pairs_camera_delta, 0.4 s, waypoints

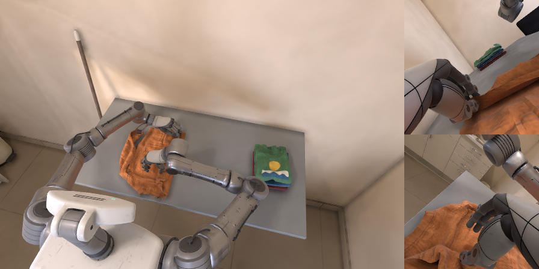R -227 169 1170, -11 60 80, -97 -25 6, 44, tips 14 21 134, 25 81 136, 7 81 135, -11 82 131. L -140 4 1358, 57 59 58, -80 24 55, 0, tips 18 -48 132, 27 -62 136, 6 -62 136, -11 -55 131. Base. Camera 1104, 1 -62 -79

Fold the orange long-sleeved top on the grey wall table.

R: position x=+26 y=-15 z=+1 rotation rx=-0.1 ry=+0.9 rz=+1.2 grip=-2 thumb thumb_x=+0 thumb_y=+1 thumb_z=+0 index index_x=+0 index_y=-1 index_z=+0 middle middle_x=+0 middle_y=+0 middle_z=+0 ring ring_x=+0 ring_y=-1 ring_z=+0 | L: position x=+0 y=+0 z=+0 thumb thumb_x=+3 thumb_y=-28 thumb_z=-15 index index_x=-6 index_y=+21 index_z=-10 middle middle_x=+0 middle_y=+12 middle_z=-5 ring ring_x=+0 ring_y=+0 ring_z=+0 | base forward=+0 left=+0 turn_left=+0.0
